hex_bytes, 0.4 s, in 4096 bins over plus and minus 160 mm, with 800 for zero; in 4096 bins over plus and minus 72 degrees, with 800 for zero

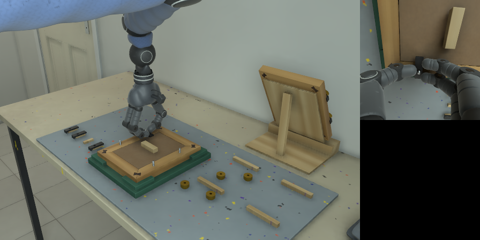R -116 556 1037, -1 100 1, -73 0 -69, 9, tips 0 -18 159, 15 13 160, -15 13 161. Base. Camera 614, -1 44 90, 100 1 0

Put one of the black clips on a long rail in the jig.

802800808800800800EF18007A382480083081280085281F800800800
